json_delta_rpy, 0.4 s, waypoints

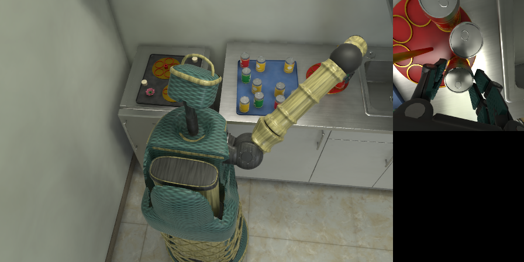R 730 -659 101, 0 0 -100, -44 -90 0, 56. Base. Camera -691 -262 1602, 52 18 -83, 21 -98 -8

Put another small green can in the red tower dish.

{"arm": {"position": {"x": 0.0, "y": 0.0, "z": 8.0}, "rotation": {"roll": 0.1, "pitch": 0.4, "yaw": 0.0}, "grip": 0.59}, "base": {"forward": -0.1, "left": 0.0, "turn_left": 0.0}}
